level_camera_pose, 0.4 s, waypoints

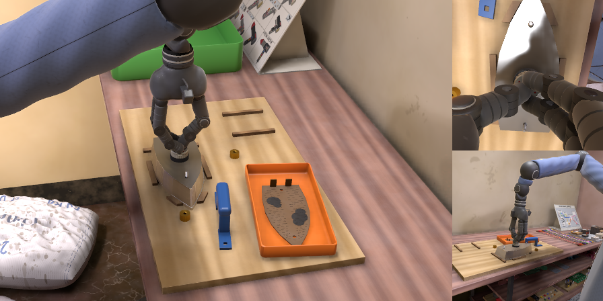R -74 726 1183, 1 100 1, -97 1 -24, 0, tips 0 -7 174, 15 3 176, -15 3 176. Base. Camera 830, 2 53 85, 100 -3 0
R482682546501600501403501476000t500500500i500500500m500500500 B500500500

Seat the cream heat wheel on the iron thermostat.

R482677544500600500403500476000t500502499i500501500m500501500
